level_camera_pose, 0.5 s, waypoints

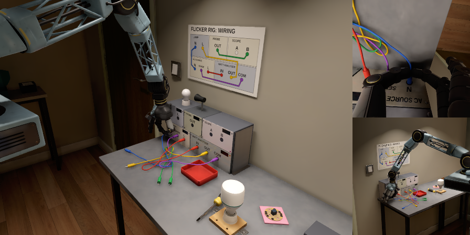R -61 576 1164, 10 99 8, -66 0 76, 0, tips 0 -12 160, 30 95 177, 0 9 162, -30 95 176. Base. Camera 620, 0 38 92, 100 1 0
R485644541510599508434500576000t500500500i500500500m500500500r500500500 B500500500

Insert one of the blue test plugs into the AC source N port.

R486644542511599510434500575000t500520485m500469476
